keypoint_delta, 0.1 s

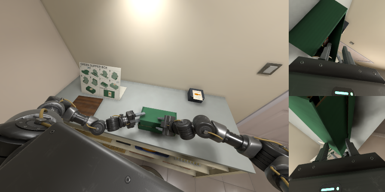R 96 598 298, -48 72 51, -19 47 -86, 53. L -10 601 353, 87 26 41, 11 -92 37, 37. Base. Camera 1573, 0 74 67, 100 0 0

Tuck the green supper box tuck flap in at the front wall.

R502491512497528476492505457 L464490492494516505496504501 B500500500
